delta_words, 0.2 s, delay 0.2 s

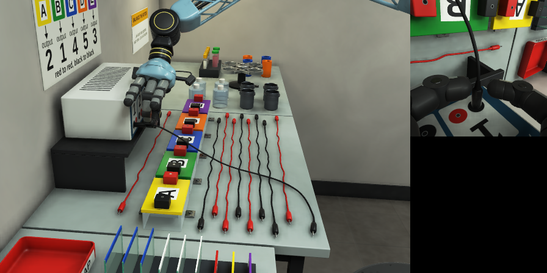R -137 402 1012, -11 78 -62, -3 -63 -78, 16, tips 0 -20 158, 30 125 157, 0 20 160, -30 125 157. Base. Camera 550, 1 39 92, 100 -2 0

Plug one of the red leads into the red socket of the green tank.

R right 2 down 1 near 1 tipaway 0 open 30t500484502i500501499m500514500r500500500 B500500500
